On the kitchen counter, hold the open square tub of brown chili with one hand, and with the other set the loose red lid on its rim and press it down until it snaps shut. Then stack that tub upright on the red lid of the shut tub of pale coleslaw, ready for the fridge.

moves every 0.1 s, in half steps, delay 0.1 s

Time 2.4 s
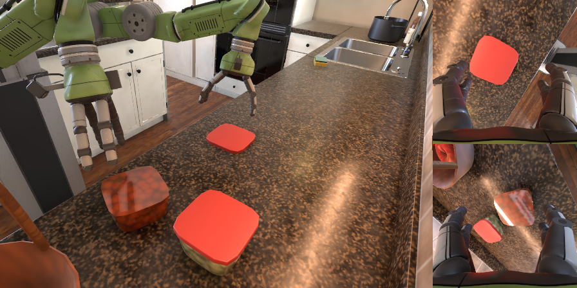C536 R453574345523590462468544584126t518426647i518574647m482574647r482426647e366546382 L515587417482596476404489526126t518580643i518423644m482422644r482577644e452539452

R490526524464454512500 L516534494480546492500
R492524524464456514500 L512526496484536492500
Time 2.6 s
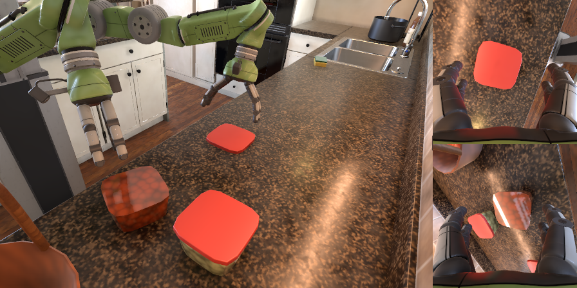C536 R453577347528585456453552571126t518426647i518574647m482574647r482426647e361549385 L517591416480594472410494544126t518581642i518419642m482419642r482581642e455540452

R494526522462456514500e484512510 L506518498490524494500e514516500
R492526522462458516500 L502508498494512496500
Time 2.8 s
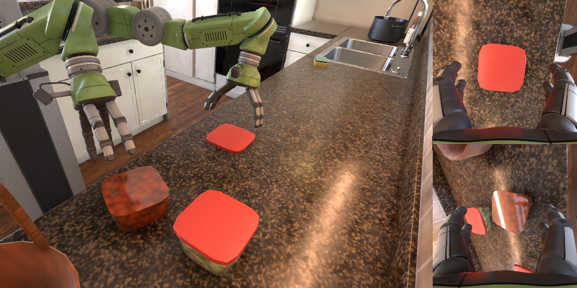C536 R452580349531580449440558555126t518426647i518574647m482574647r482426647e358551386 L518593416478593470416498555126t518582642i518418642m482418642r482582642e456542452

R490526524460458516500
R490524524460460518500
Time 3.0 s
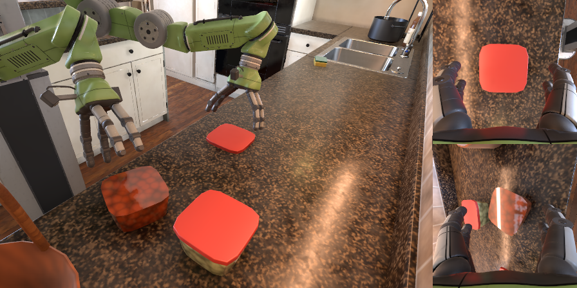C536 R452582352535575443429560536126t518426647i518574647m482574647r482426647e353553388 L519595416478593469418500558126t518582642i518418642m482418642r482582642e457542452

R492528524458462520500
R494526524458466522500
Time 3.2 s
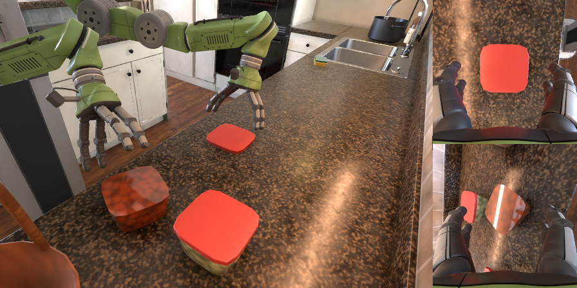C536 R451585354538568438421559516126t518426647i518574647m482574647r482426647e350554389 L518594416478593469418500558126t518582642i518418642m482418642r482582642e457542452

R494528524456466523500
R494528522456468523500
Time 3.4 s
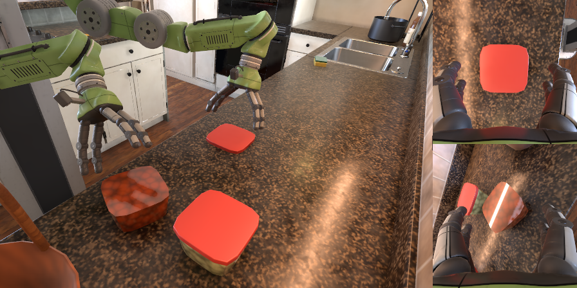C536 R451587356541561433416554497126t518426647i518574647m482574647r482426647e348556390 L518594416478593469418500557126t518582642i518418642m482418642r482582642e457542452

R492526522456470525500
R492526522456472525500
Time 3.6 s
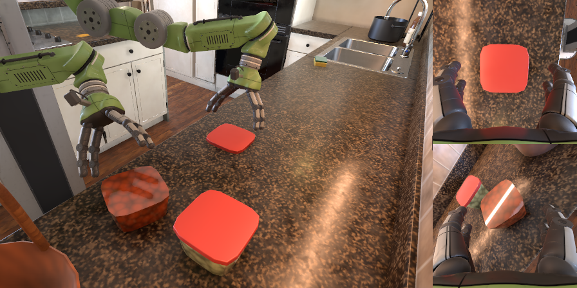C536 R451590359544554428413544479126t518426647i518574647m482574647r482426647e346558391 L519594416478593469418500557126t518582642i518418642m482418642r482582642e457542452

R492526524454474527500
R492526522454478527500
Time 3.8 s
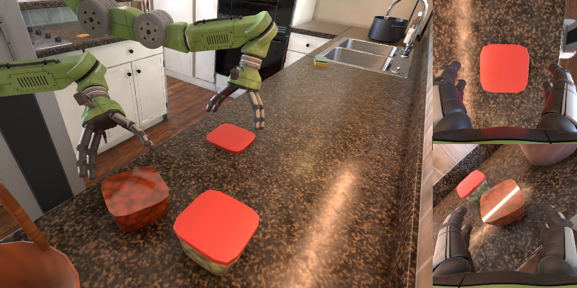C536 R450593361547546425412531464126t518426647i518574647m482574647r482426647e345559391 L518594416478593469418500557126t518582642i518418642m482418642r482582642e457542452

R494524520458480526500
R496520516466486520500
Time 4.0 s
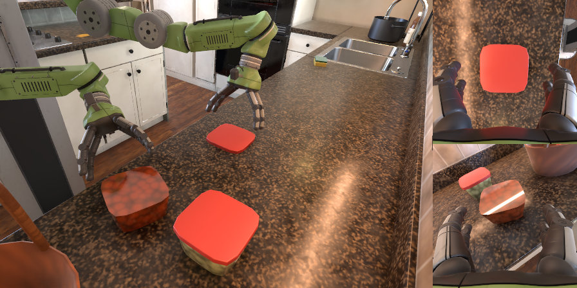C536 R450595363548538421413515454126t518426647i518574647m482574647r482426647e346560392 L518594416478593469418500557126t518582642i518418642m482418642r482582642e457542452

R496512510478490514500
R496504504488496508500
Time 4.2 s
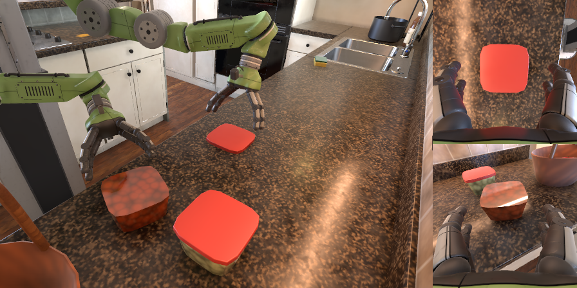C536 R450597365550532419414503448126t518426647i518574647m482574647r482426647e346561393 L519594416478593469418500557126t518582642i518418642m482418642r482582642e457542452

hold
hold
